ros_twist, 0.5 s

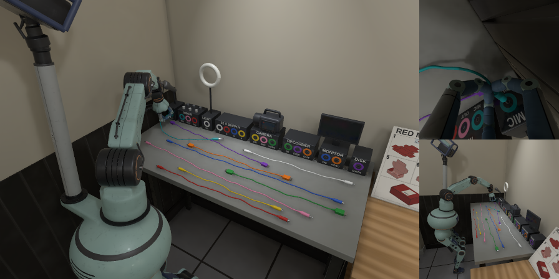R 602 377 31, 24 6 -97, 90 36 24, 0, tips 0 0 131, 9 7 131, -7 4 131. Base. Camera -436 -607 786, 70 46 -54, 52 -85 -4

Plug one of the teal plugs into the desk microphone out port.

twist: {linear: {x: 0.022, y: 0.000, z: 0.003}, angular: {x: 0.00, y: -0.08, z: 0.00}}
gripper: {position: 0.020}
thumb: {thumb_x: 0.000, thumb_y: 0.013, thumb_z: -0.013}
index: {index_x: -0.013, index_y: -0.008, index_z: -0.019}
middle: {middle_x: 0.014, middle_y: -0.009, middle_z: -0.020}
cmd_vel: {linear: {x: 0.000, y: 0.000}, angular: {z: 0.000}}
